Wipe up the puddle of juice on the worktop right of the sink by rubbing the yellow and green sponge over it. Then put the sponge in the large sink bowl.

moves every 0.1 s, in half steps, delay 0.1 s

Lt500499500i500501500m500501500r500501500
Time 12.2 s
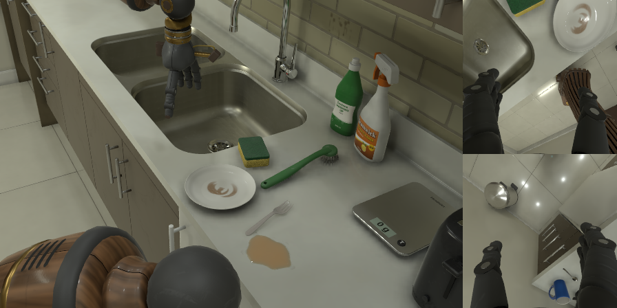C536 R496642317500600500525500597126t500425645i523574647m500574647r477574647e417609337 L475651518500600500475500403126t500576645i523426647m500426647r477426647e400573555

L510504502500496496500t500495500i500505500m500505500r500505500
L528510500501492492500
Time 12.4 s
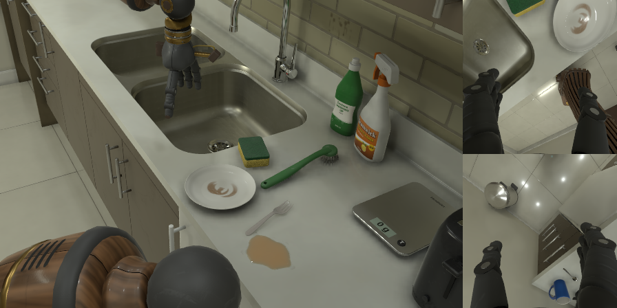C536 R496643317500600500525500597126t500425645i523574647m500574647r477574647e417609337 L476652518501600500476500403126t500574645i523428647m500428647r477428647e400575555

L549520499500486487500t500496502i500502501m500502501r500502501
R499498502 L567530497498482482500t500486504i500507502m500507502r500507502
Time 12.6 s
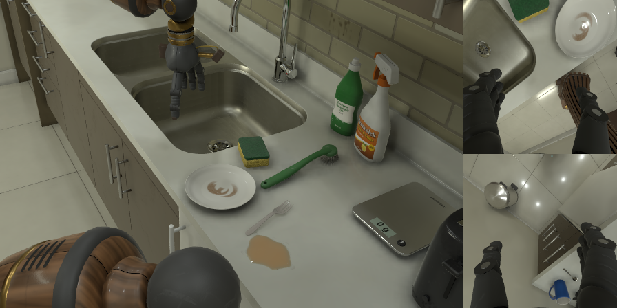C536 R496643317500600500525500597126t500425645i523574647m500574647r477574647e417609337 L479653518504600500479501402123t500571645i523431647m500431647r477431647e399582554

L580534498500478478500t500497501i500502500m500502500r500502500
L587536496500476477500t500488502i500507501m500507501r500507501
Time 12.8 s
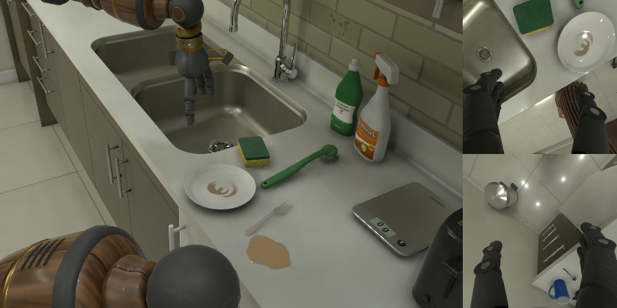C536 R496642317500600500525500597126t500425645i523574647m500574647r477574647e417609337 L489657518513599500489501401114t500565648i523434648m500434648r477434648e401602545

L591536496501474475500t500481503i500510502m500510502r500510502
L591536498501474475500t500503498i500499499m500499499r500499499
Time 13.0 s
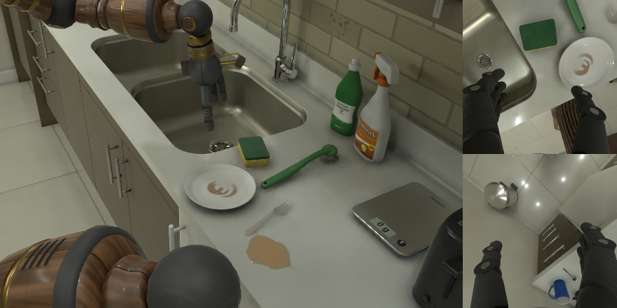C536 R496642317500600500525500597126t500425645i523574647m500574647r477574647e417609337 L500662518521598502499502400106t500560648i523437648m500437648r477437648e404612537

L588536499501476475500t500510496i500495498m500495498r500495498
L584534499501476475500t500514496
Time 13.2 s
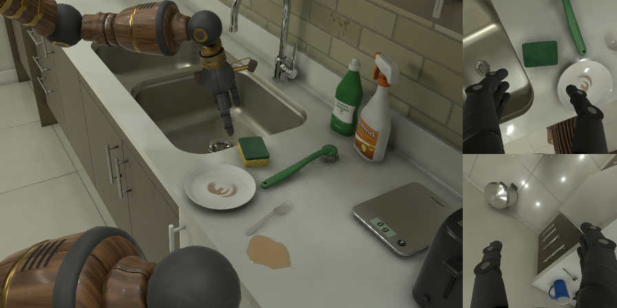C536 R496642317500600500525500597126t500425645i523574647m500574647r477574647e417609337 L509665518529596504508502400108t500561648i523436648m500436648r477436648e408618530

L571530499500480478500t500509497
L549520499499486485500
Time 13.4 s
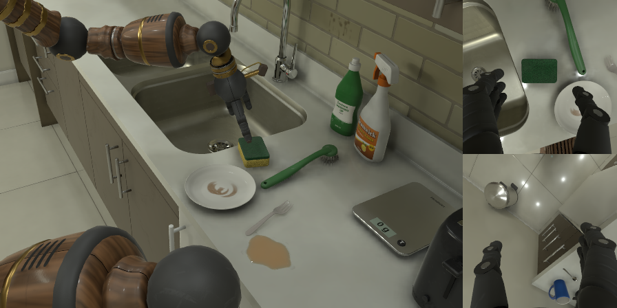C536 R496642317500600500525500597126t500425645i523574647m500574647r477574647e417609337 L516668518535594506515501401117t500568646i523433647m500433647r477433647e410621526

L530510500502490490500
Li500499500m500499500r500499500
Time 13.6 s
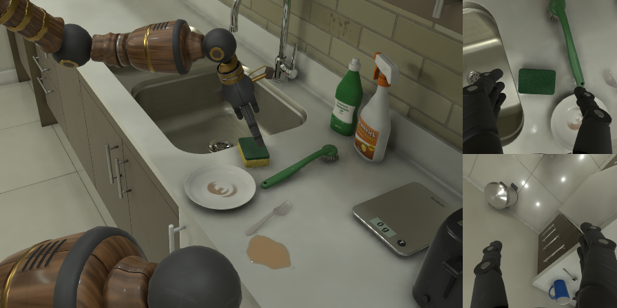C536 R497643317500600500525500597126t500425645i523574647m500574647r477574647e417609337 L521670518539592508520500402120t500569645i523432646m500432646r477432646e413623520

L502500501
hold
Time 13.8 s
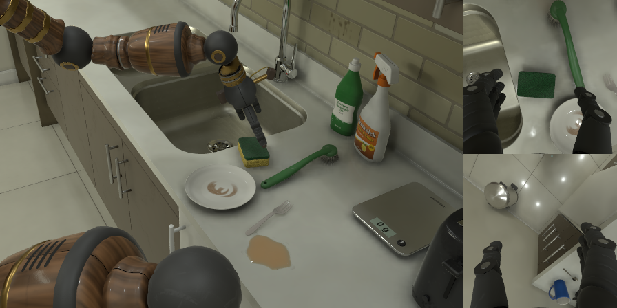C536 R496642317500600500525500597126t500425645i523574647m500574647r477574647e417609337 L522670518540591508520500402121t500570645i523431646m500431646r477431646e413624520

hold
L499518504t500498500i500501500m500501500r500501500
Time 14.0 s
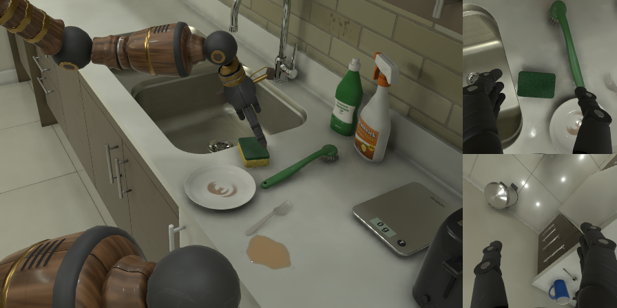C536 R496642317500600500525500597126t500425645i523574647m500574647r477574647e417609337 L522670518540591508520500402121t500570645i523431646m500431646r477431646e413624520

L497538507t500494502i500504501m500504501r500504501
L497548507t500498500i500501500m500501500r500501500
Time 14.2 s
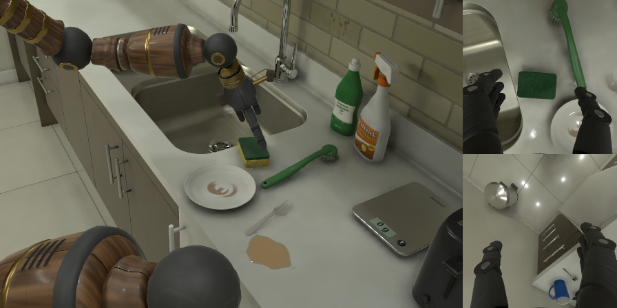C536 R496642317500600500525500597126t500425645i523574647m500574647r477574647e417609337 L522675518540591508520500402119t500569645i523432646m500432646r477432646e413625519

L497548507t500495501i500503501m500503501r500503501
L498542506t500491502i500504501m500504501r500504501
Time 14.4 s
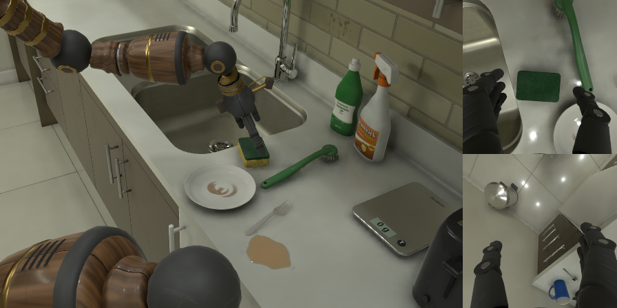C536 R496642317500600500525500597126t500425645i523574647m500574647r477574647e417609337 L521679519540591508520500402116t500567646i523433647m500433647r477433647e413625519

L499536502t500500499i500502500m500502500r500502500
L500532500t500500501i500501500m500501500r500501500
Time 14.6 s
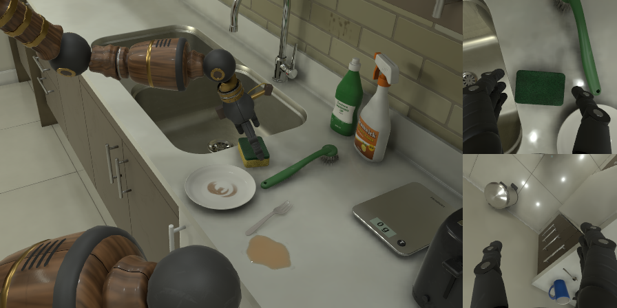C536 R496642317500600500525500597126t500425645i523574647m500574647r477574647e417609337 L521684520540591508520500402109t500562646i523436647m500436647r477436647e412627516

L500526500t500504498i500500499m500500499r500500499
L498514499t500499500i500501500m500501500r500501500
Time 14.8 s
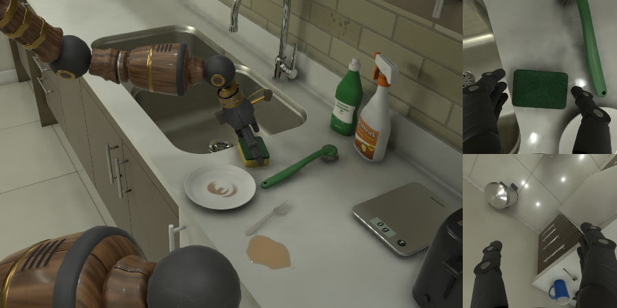C536 R496642317500600500525500597126t500425645i523574647m500574647r477574647e417609337 L521687520540591508520500402111t500565646i523436647m500436647r477436647e413627516

Lt500502499i500499500m500499500r500499500
Lt500501500i500499500m500499500r500499500
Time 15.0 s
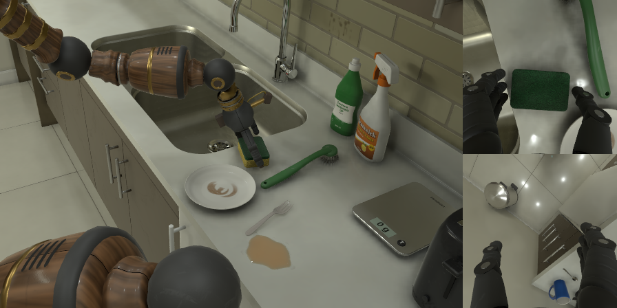C536 R496642317500600500525500597126t500425645i523574647m500574647r477574647e417609337 L521688519540591508520500402111t500565646i523436647m500436647r477436647e412628515

Lt500497500i500504500m500504500r500504500
Lt500489500i500511500m500511500r500511500
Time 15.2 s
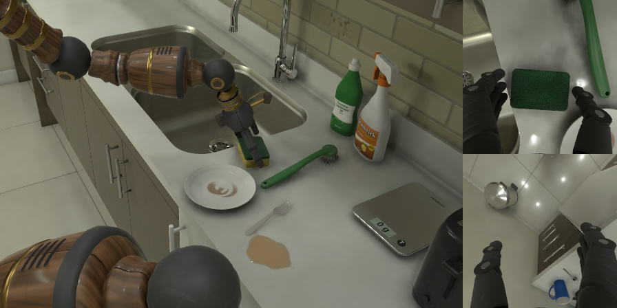C536 R496642317500600500525500597126t500425645i523574647m500574647r477574647e417609337 L521688519540591508520500402113t500566646i523435647m500435647r477435647e412628515

Li500511500m500511500r500511500
Lt500491500i500511500m500511500r500511500
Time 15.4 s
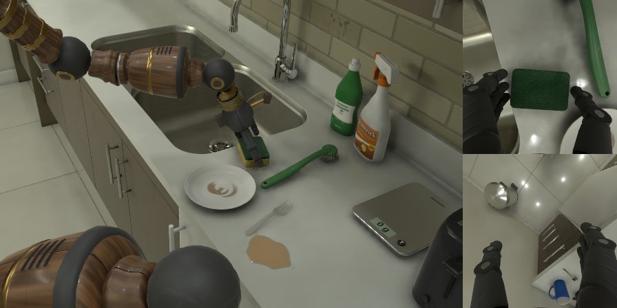C536 R496642317500600500525500597126t500425645i523574647m500574647r477574647e417609337 L521688519540591508520500402097t500558646i523444647m500444647r477444647e412628515

Lt500494500i500510500m500510500r500510500
Li500504500m500504500r500504500
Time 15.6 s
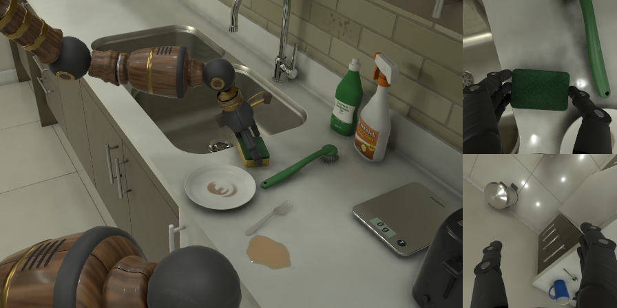C536 R496642317500600500525500597126t500425645i523574647m500574647r477574647e417609337 L521688519540591508520500402091t500556646i523448647m500447647r477447647e412628515

Lt500494499i500504500m500504500r500504500
Lt500496500i500500499m500500499r500500499
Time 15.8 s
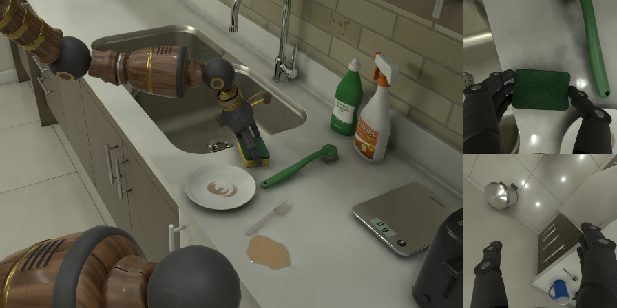C536 R496642317500600500525500597126t500425645i523574647m500574647r477574647e417609337 L521688519540591508520500402087t500554646i523451647m500450647r477450647e412628515

Lt500498500i500503500m500503500r500504500
Lt500493500i500507500m500507500r500507500
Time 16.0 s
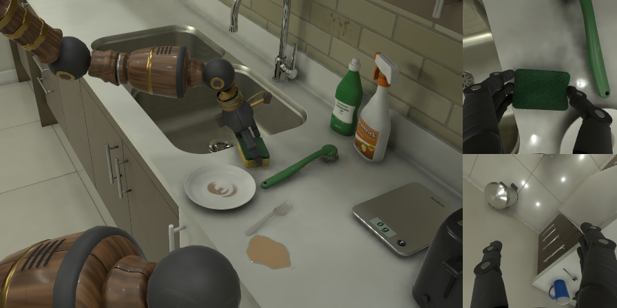C536 R496642317500600500525500597126t500425645i523574647m500574647r477574647e417609337 L521688519540591508520500402086t500553645i523451647m500450646r477450646e412628515

Lt500489500i500509500m500509500r500510500
Li500508500m500509500
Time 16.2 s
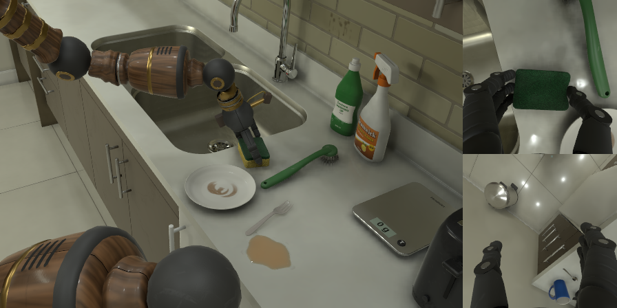C536 R496642317500600500525500597126t500425645i523574647m500574647r477574647e417609337 L521688519540591508520500402081t500552645i523455647m500453647r477453647e412628515

Lt500489500i500507500m500508500r500508500
L500500500t500490500i500506500m500508500r500508500
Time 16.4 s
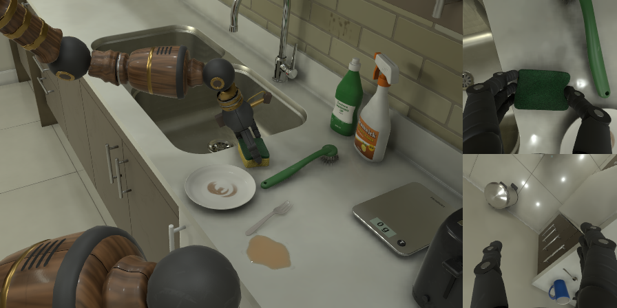C536 R496642317500600500525500597126t500425645i523574647m500574647r477574647e417609337 L521688519540591508520500402075t500549645i523458647m500456647r477456647e412628515

Lt500492500
Lt500495500r500506500
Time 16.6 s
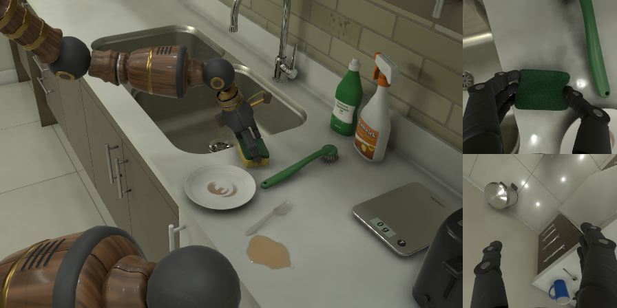C536 R496642317500600500525500597126t500425645i523574647m500574647r477574647e417609337 L521688519540591509520500402071t500547645i523460647m500458647r477458647e412628515

Lt500497500m500504500
L500488500500506500500t500498500i500502500r500504500
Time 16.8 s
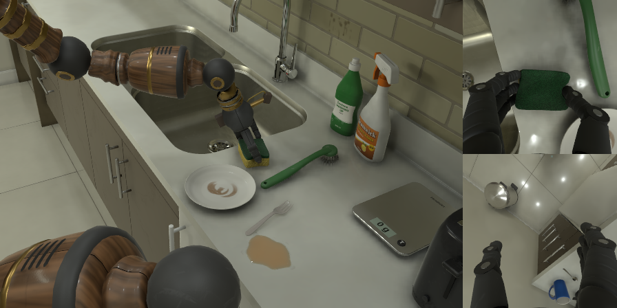C536 R496642317500600500525500597126t500425645i523574647m500574647r477574647e417609337 L521688519540591508520500402071t500547645i523461647m500459647r477458647e412628515

L501468498500512500500t500499500r500503500
L500448494500520500500i500501500m500503500
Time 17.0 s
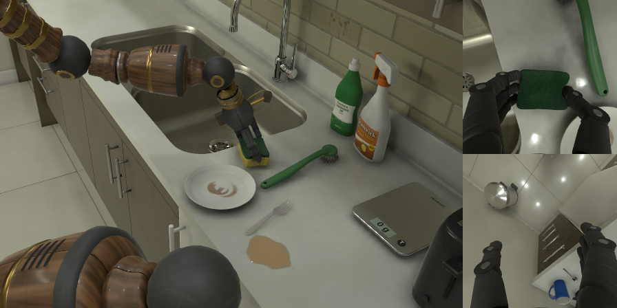C536 R496642317500600500525500597126t500425645i523574647m500574647r477574647e417609337 L521685519540591507516500401071t500548645i523461647m500459647r477459647e412627517

L500434487500528500500
L501444468500532500500t500498500m500502500
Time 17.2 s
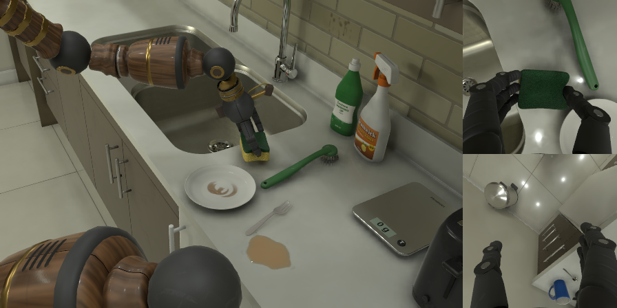C536 R497642317500600500525500597126t500425645i523574647m500574647r477574647e417609337 L521678518541591503506501400072t500549645i523461647m500459647r477458647e412625520

L503462446500534500500r500502500
L506482427500536500500t500498500
